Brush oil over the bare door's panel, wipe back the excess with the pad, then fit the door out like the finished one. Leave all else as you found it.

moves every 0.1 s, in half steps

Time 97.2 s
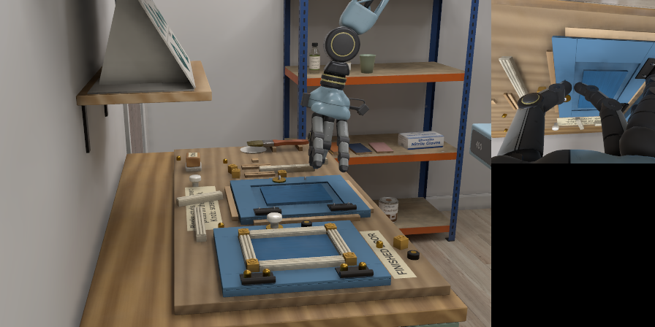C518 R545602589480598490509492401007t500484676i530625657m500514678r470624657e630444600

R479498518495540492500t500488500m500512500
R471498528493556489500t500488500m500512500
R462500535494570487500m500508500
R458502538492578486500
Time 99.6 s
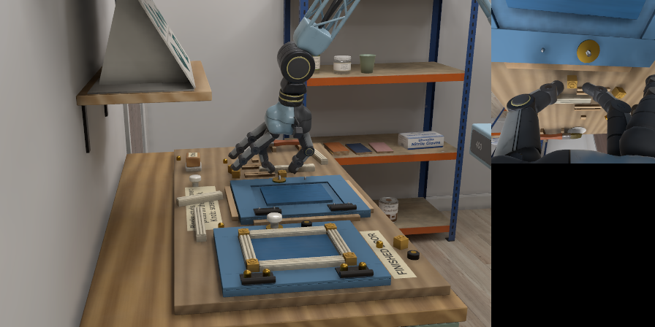C518 R526612606490597520401493487034t500470676i530625657m500527678r470624657e603454576

R502516501
R502508501
R500504500
hold
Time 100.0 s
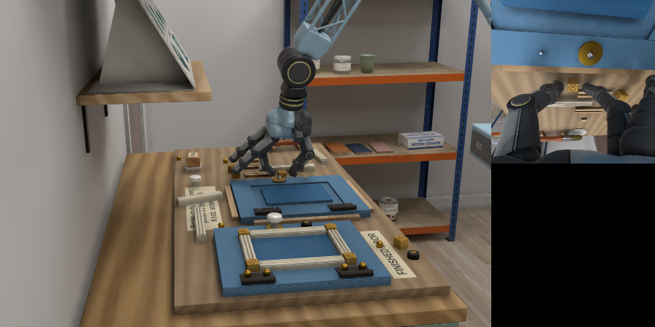C518 R526614607490597521401493487034t500470676i530625657m500527678r470624657e601455575

hold
hold
R500502500t500502500m500497500
R497502501t500505500m500495500
R497502501m500495500
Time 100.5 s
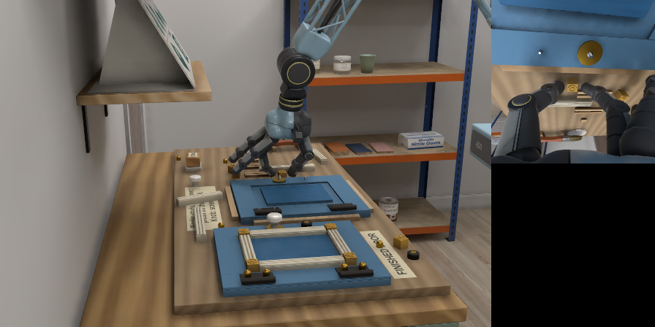C518 R525614607490597521401493487028t500473676i530625657m500524678r470624657e601455575

Rt500505500m500495500
Rt500505500m500495500
Rt500505500m500495500
Rt500505500m500495500
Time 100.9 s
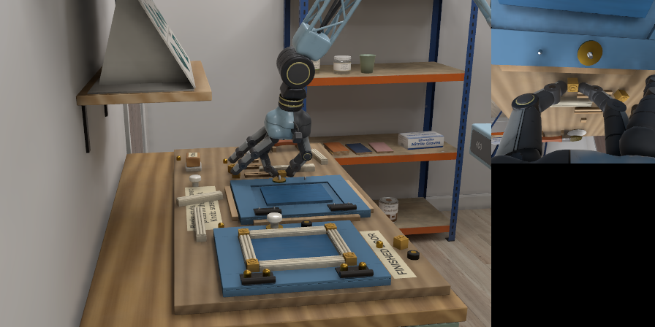C518 R525614607490597521401493487018t500478676i530625657m500519678r470624657e601455575

Rt500505500m500494500
Rt500502499i500499501m500496498r500499501
Rt500505498i500495504m500491496r500495504
Rt500508496i500493506m500486494r500493506
Ri500492506m500487495r500492506
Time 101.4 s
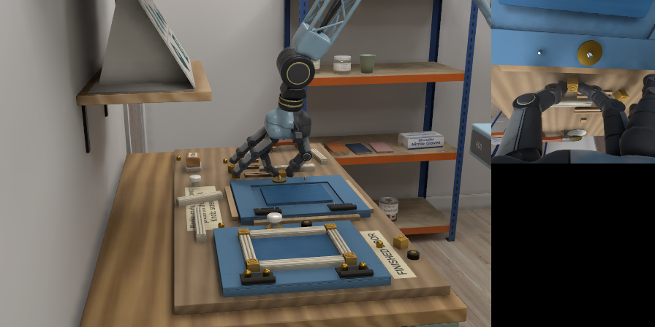C518 R525614607490597521401493487016t500479676i530621660m500517678r470621660e601455575

R500496500t500509497i500492506m500487495r500492506
R500490500i500492506r500492506
R495478492i500492505r500492505
R486466480i500492505r500492505
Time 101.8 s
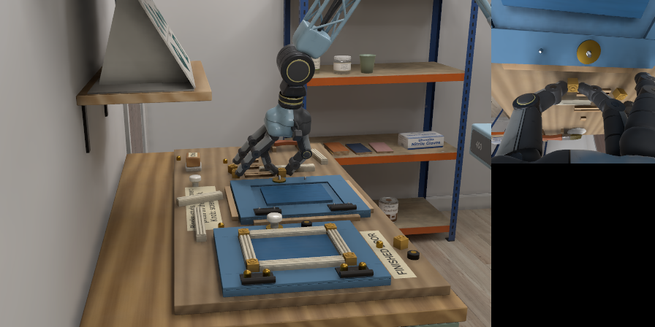C518 R525612606490597521401493487015t500479676i530611667m500517678r470611667e602454575

R474454461i500492505r500492505
R461450443500502500500i500492505r500492505
R451466424i500492504r500492505
R446484416501502498500i500492504r500491504
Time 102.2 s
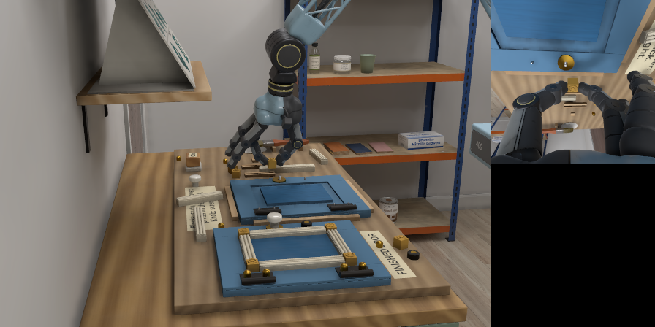C518 R517603594490597521401493488015t500479676i530602673m500517678r470602673e604453570

R449506424i500493504r500493503
R459520438500502500500
R474524461
R485520477
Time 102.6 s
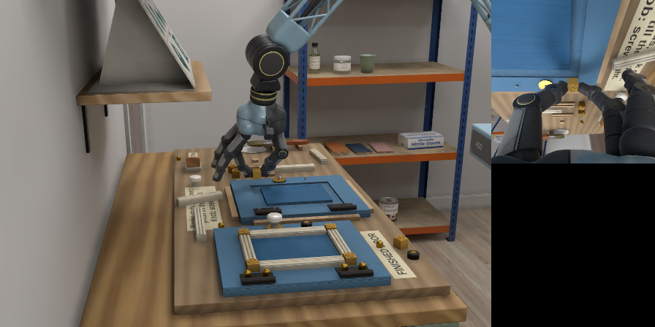C518 R508606581491597521401494489015t500479676i530595676m500517678r470595676e597458563

R495514492
hold
hold
hold
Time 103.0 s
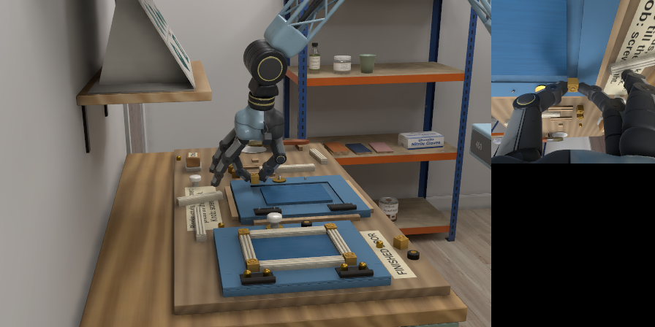C518 R507608580491597521401493489015t500479676i530595677m500517678r470595676e596459562

R500504496
R497508490
R496510492
R499510497
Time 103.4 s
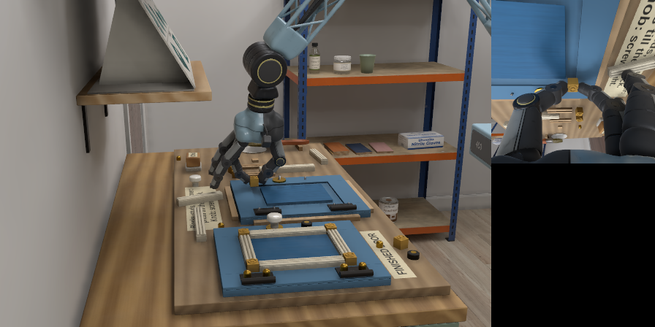C518 R507609578491597521401493489015t500479676i530595677m500517678r470595676e595460562

R502506501
R504502500
R506502500
R506502500
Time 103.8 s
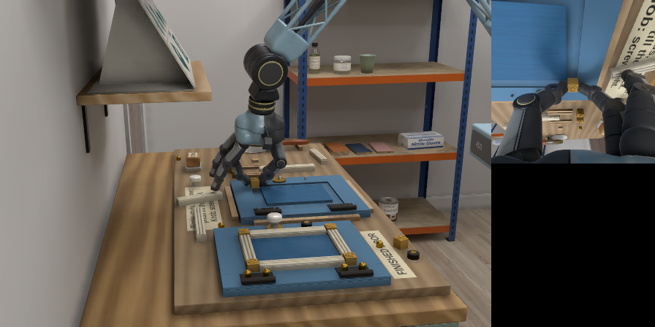C518 R507610578491597521401493489015t500479676i530595677m500517678r470595676e595460562

R504502501
R502502501
R500504500
R497504501
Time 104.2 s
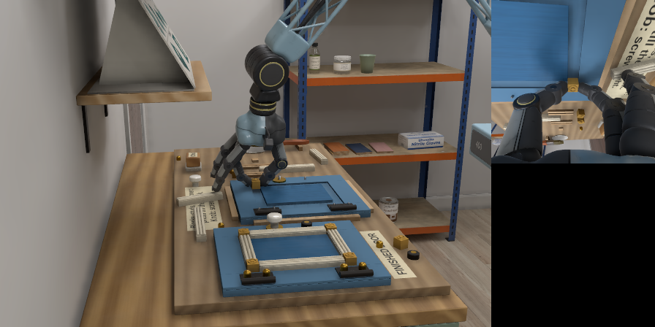C518 R508610579491597521401493489015t500479676i530595677m500517678r470595676e595460562

R497502503
R497500508
R498500510
R498500510
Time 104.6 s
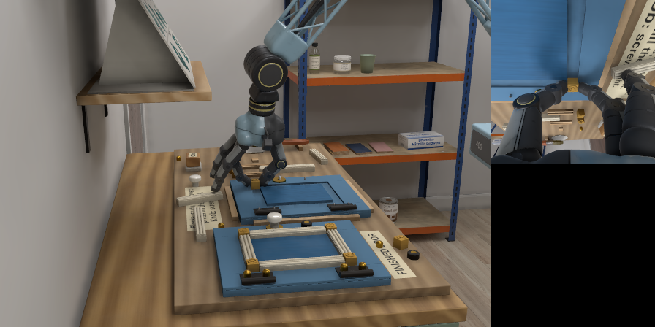C518 R507611580491597521401493489015t500479676i530595677m500517678r470595676e594461562

hold
hold
hold
Rt500504499m500493498
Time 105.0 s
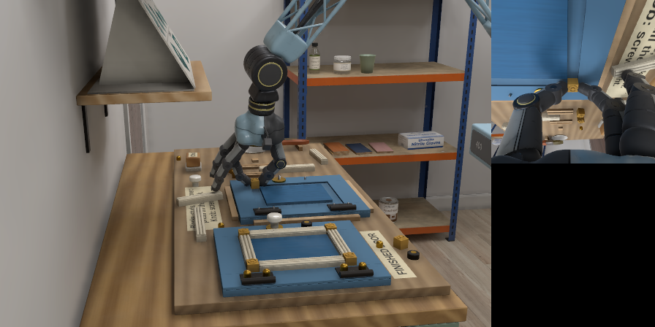C518 R507611580491597521401493489015t500479676i530595677m500517678r470595676e594461562

Rt500499500m500499500
R500498500m500501500
Rt500499500
Rt500499500m500501500
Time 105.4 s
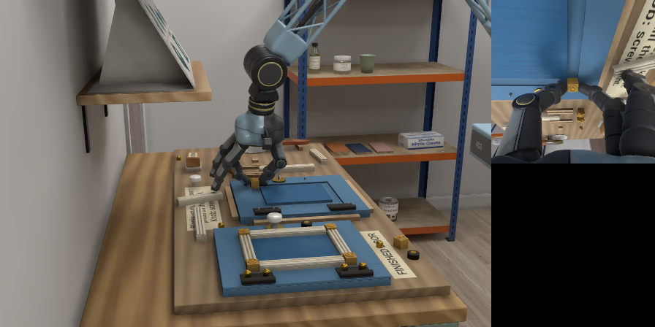C518 R507610580491597521401493489018t500478676i530595677m500519678r470595676e594461562

hold
R500494500t500495500i500502499m500505500r500502499
R500486500t500491500i500516491m500508500r500514493
R500476500t500493500i500522487r500520489
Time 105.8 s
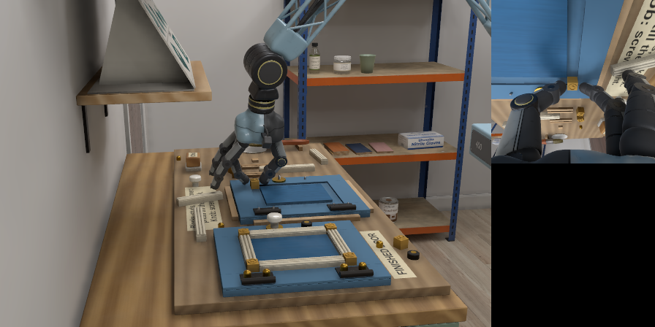C518 R507609580491597521401493489026t500474676i530598675m500523678r470599674e595460563

R497472501497500501500t500496500i500522486r500517490
R491476501490500505500i500515489r500516489
R483482500482498508500i500509493r500511491
R476492502475496510500i500505495r500508493
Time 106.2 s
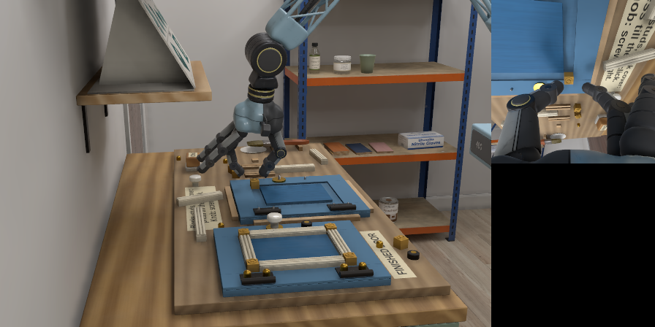C518 R505604580488598514401489489034t500470676i530621660m500527678r470621660e598457568

R472500500472496513500i500503497r500503497
R478506502477498511500r500503497
R489510502487498506500r500503497
R496514499492500504500r500503497
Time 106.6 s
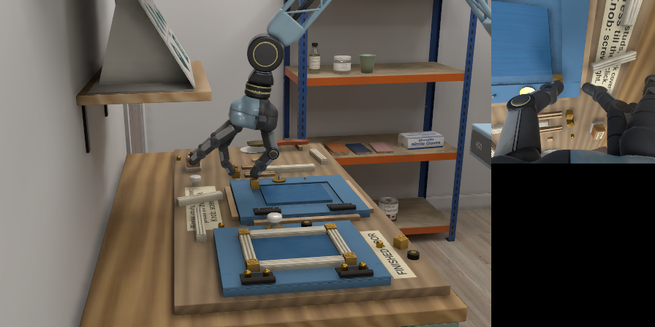C518 R501605580481598499402481489034t500470676i530624657m500527678r470619662e598458579

R503522499r500503497
R503530499r500506494
R503534499
R501536498t500496502
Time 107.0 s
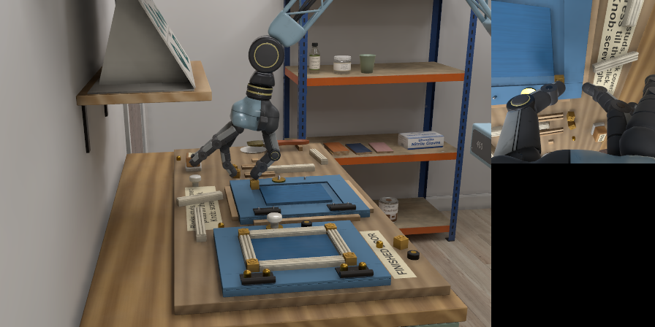C518 R502606580481598498402481490030t500474673i530624657m500527678r470618663e597458581

R499536497
R496536499t500492505
R496534499t500490506
Rt500488506
Rt500486507
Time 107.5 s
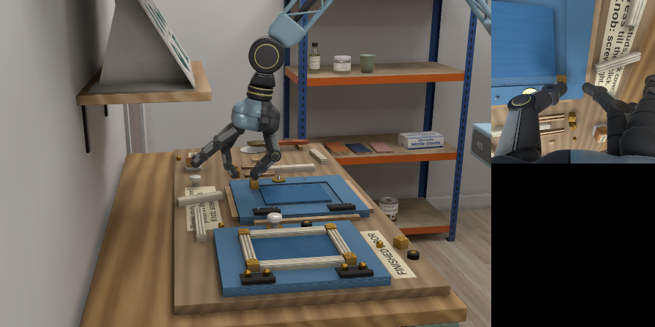C518 R502606580482598498402482490028t500477673i530624657m500527678r470619662e597458581

hold
R496528499t500485507
R496522499t500484507
R496508499t500483506
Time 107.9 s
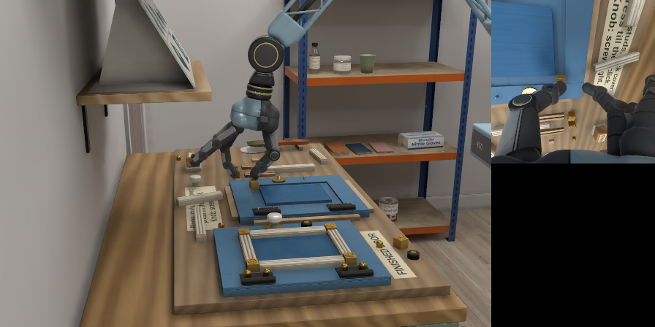C518 R502606580482598498402482490030t500475675i530624657m500527678r470619662e598458581

R501492496500498504500
R510474491503490503500t500485504
R519460484504480501500t500489502
R529460472509464499500t500504498
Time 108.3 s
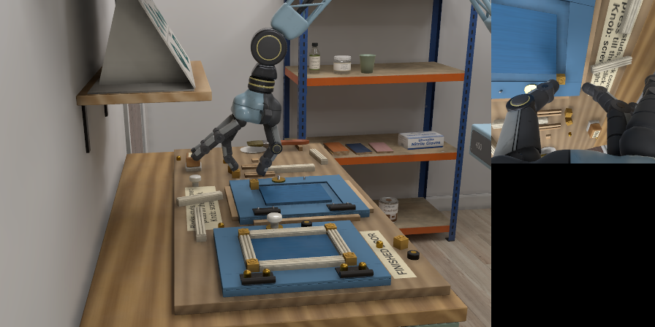C518 R503600578481598498404481482044t500460680i530624657m500527678r470619662e602455580

R541470460513448499500t500510496
R550478446516434497500t500510496
R556486440518424496500t500507498
R559492439518420496500
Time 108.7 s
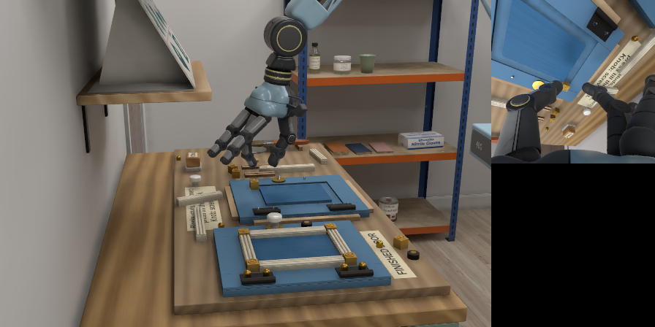C518 R514595568483598501423487437036t500469676i530624657m500527678r470619662e611449578

R560494437518420496500
R560496437519420494500
R560500437518420492500
R560502437518420492500
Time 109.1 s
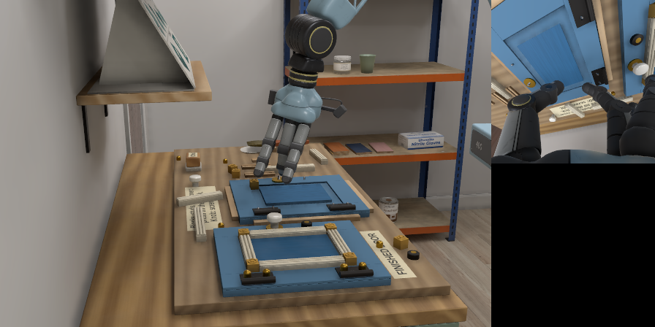C518 R527594554484599505474501403034t500471676i530624657m500527678r470619662e617446575

R561502439516420491500
R560504437516420491500
R557506438516420491500
R560508437515420488500
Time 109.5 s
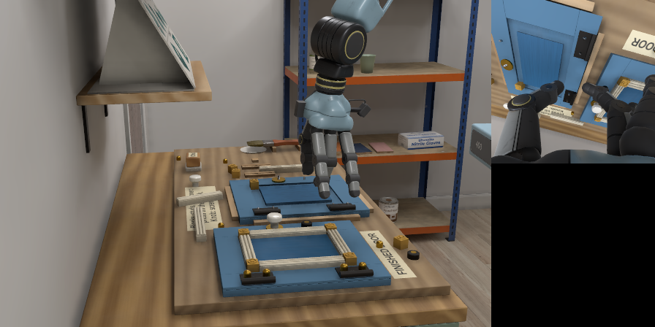C518 R540595540486599509535514407034t500471676i530624657m500527678r470619662e621444572

R561508437515422488500
R559512439515422488500
R560514437514422486500
R560516437512422485500
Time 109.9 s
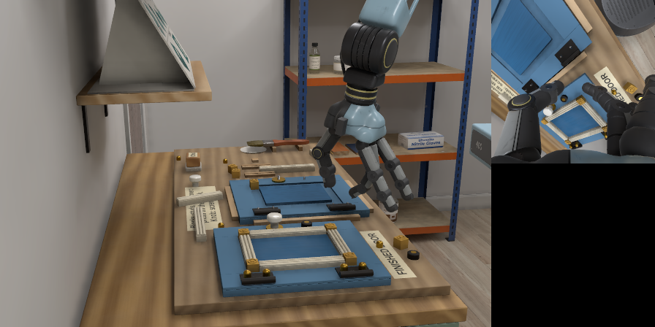C518 R553597526488598513583517446034t500471676i530624657m500527678r470619662e620444569

R559518439512422485500
R559520439512422485500
R560522437513422483500
R558524440513424483500
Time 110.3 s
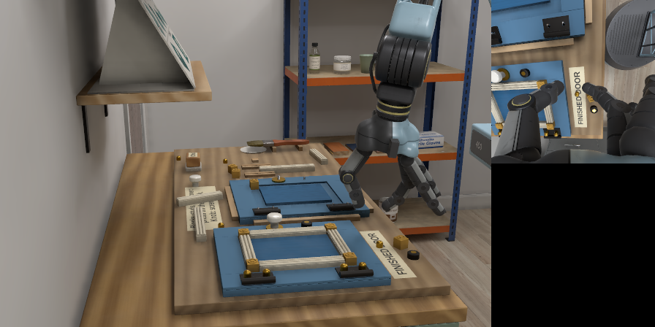C518 R566602513491598517600509504034t500471676i530624657m500527678r470619662e615447565

R552526447512430485500
R541524458509446488500
R528520470505462491500
R516512485502480494500
